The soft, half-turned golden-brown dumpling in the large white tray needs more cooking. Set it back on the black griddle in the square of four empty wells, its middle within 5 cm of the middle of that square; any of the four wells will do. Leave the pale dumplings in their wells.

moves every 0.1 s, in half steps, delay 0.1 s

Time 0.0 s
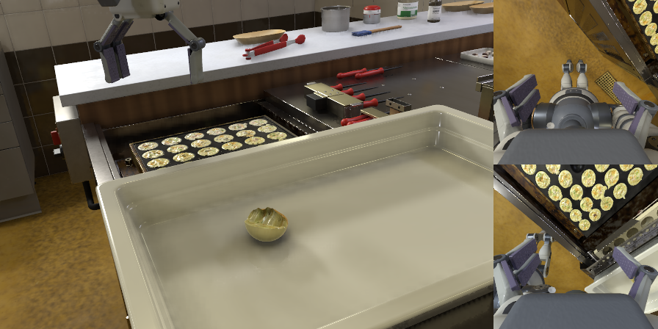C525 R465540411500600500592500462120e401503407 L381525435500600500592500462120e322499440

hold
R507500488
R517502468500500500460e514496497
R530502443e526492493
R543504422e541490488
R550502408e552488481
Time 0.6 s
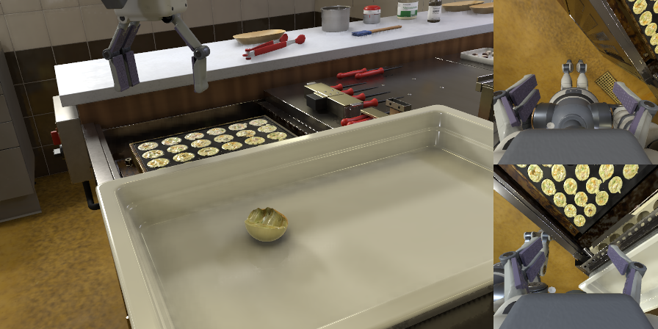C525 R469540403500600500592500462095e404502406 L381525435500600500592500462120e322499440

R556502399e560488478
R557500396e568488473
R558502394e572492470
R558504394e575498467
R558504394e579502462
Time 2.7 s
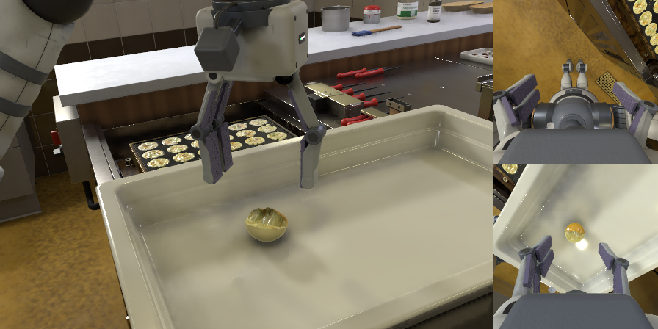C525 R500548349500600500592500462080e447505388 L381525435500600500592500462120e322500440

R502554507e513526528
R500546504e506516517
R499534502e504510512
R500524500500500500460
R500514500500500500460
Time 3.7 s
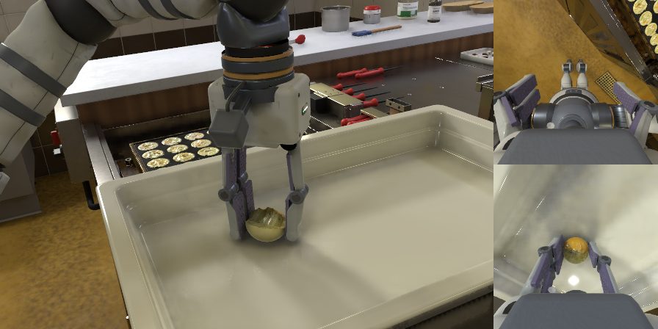C525 R501563351500600500592500462040e450512395 L381525435500600500592500462120e322499440

R500498500
R500492500
R499480502
R499468504
R499456508500500500497
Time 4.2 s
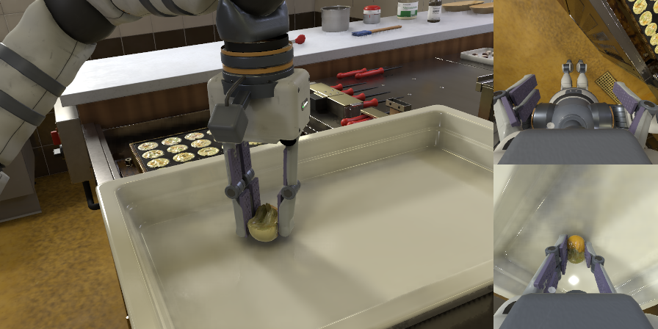C525 R501560352500600500592500462028e449511395 L381525435500600500592500462120e322499440

R499448513500500500496e492492493
R500444522e493492495
R499446530e491492496
R500454528e491490496
R498470523
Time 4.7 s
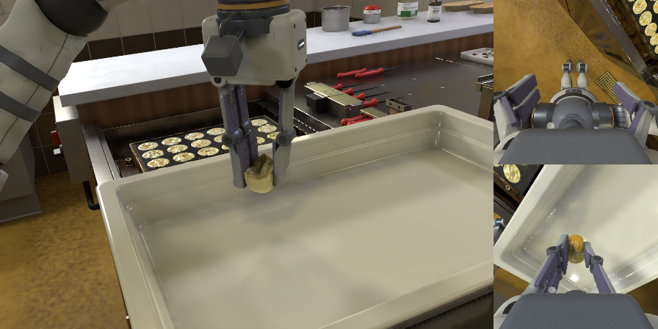C525 R500547357500600500592500462025e447508393 L381525435500600500592500462120e322500440

R499482513
hold
hold
hold
R499498519
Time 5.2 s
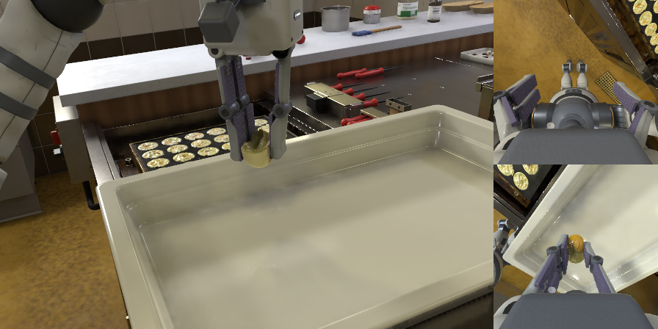C525 R500544359500600500592500462025e446508393 L381525435500600500592500462120e322499440

R499494542
R498492568
R496494584e482514540
R494496600500498500500e480520546
R494500609e478522547
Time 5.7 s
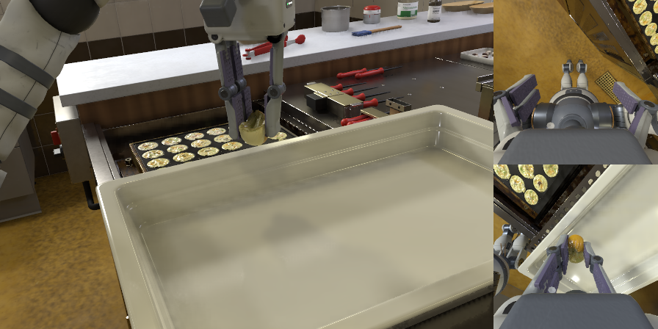C525 R499542376500600500592500462025e442510401 L381525435500600500592500462120e322499440

R494506616
R492512617502498501500e470510533
R492518617
R492522615e475510525
R492528615e481512523
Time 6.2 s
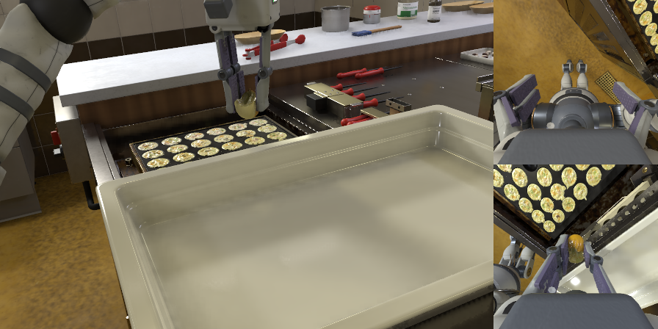C525 R498545402500600499593500463024e437514409 L381525435500600500592500462120e322499440

R492534610503498499500e486518525
R493540609e491522524
R496546606e497520518
R497554604502498501500e502528518
R495562601e508538523
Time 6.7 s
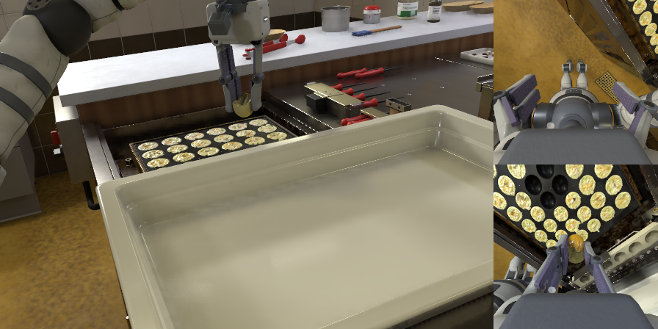C525 R496556432500600499593500464024e434520416 L381525435500600500592500462120e322500440

R498568594e508546523
R499576585504498500500
R502580572
R503578559
R505574543
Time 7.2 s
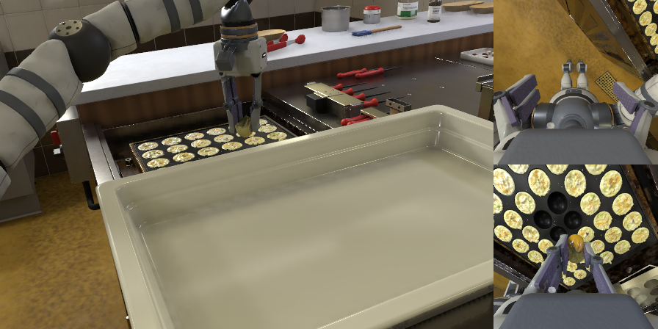C525 R495573451500600499594500465024e437530420 L381525435500600500592500462120e322499440

R506568530
R504560517
R503548510
R502534505
R501522503
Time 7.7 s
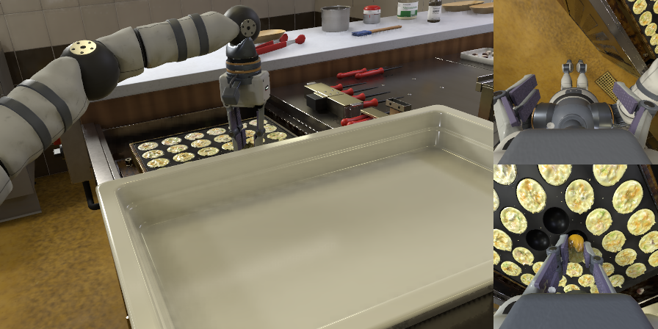C525 R496589457500600500594500465024e438538424 L381525435500600500592500462120e322499440

R502512501
hold
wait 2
R500502500500500500529
hold
R499502502
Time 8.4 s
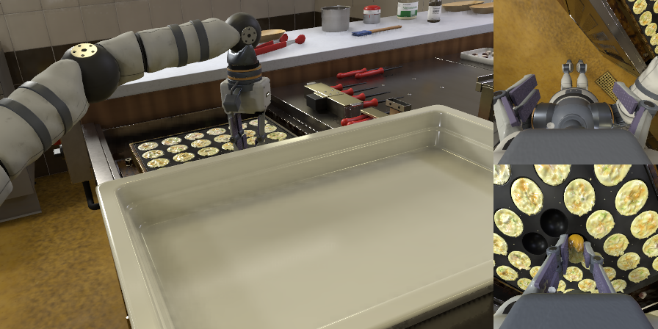C525 R496591457500600500594500465024e437539424 L381525435500600500592500462120e322499440

hold
hold
hold
R501498498
R501492498
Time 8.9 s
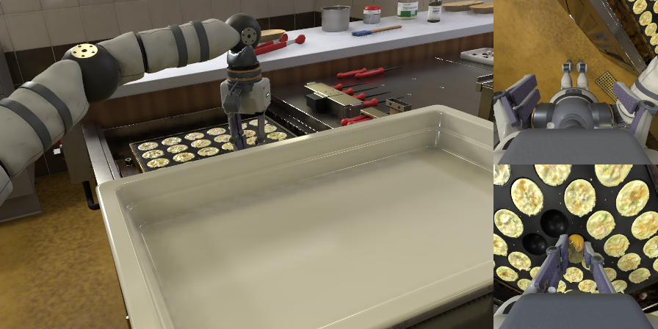C525 R496591457500600500594500465030e437539424 L381525435500600500592500462120e322499440

R499472497e501496498
R495452496500500500540
R489428489500500500540
R481414482500500500540
R475412475500500500532
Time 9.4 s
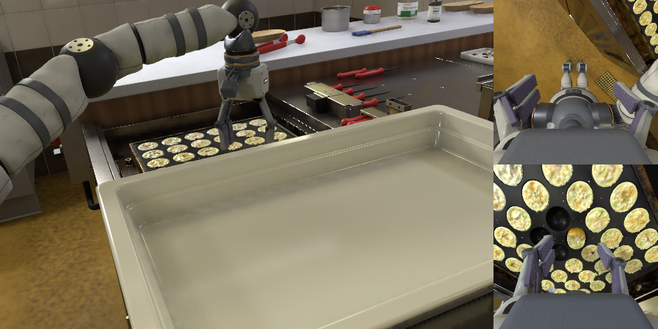C525 R495582456500600500594500465088e437535423 L381525435500600500592500462120e322499440

R474424473
R479442477
R484460481
R492478488497500501500
hold
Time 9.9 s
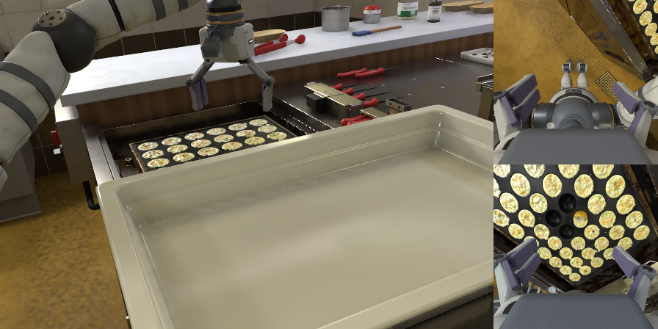C525 R490564450500600501594500465120e432525420 L381525435500600500592500462120e322499440

R500500500
hold
hold
hold
hold
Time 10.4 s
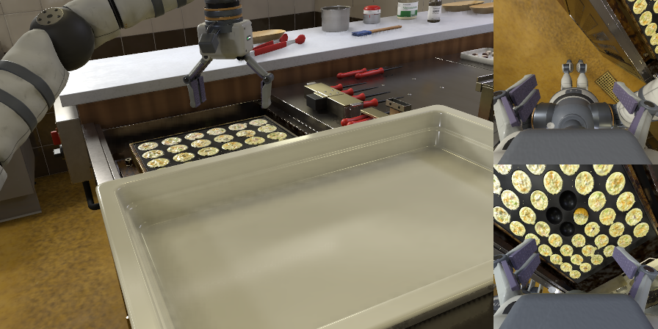C525 R489563450500600500594500465120e432525420 L381525435500600500592500462120e322499440

hold
hold
hold
hold
hold
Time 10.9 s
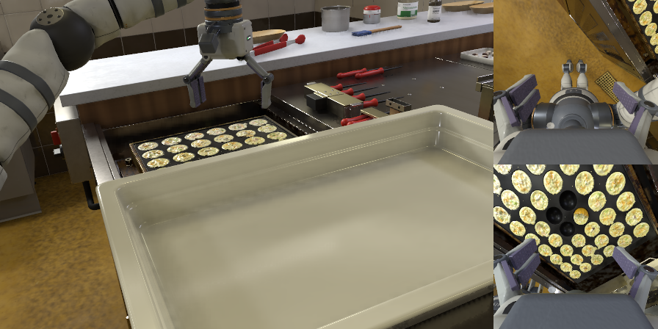C525 R489563450500600500594500465120e432525420 L381525435500600500592500462120e322499440

done
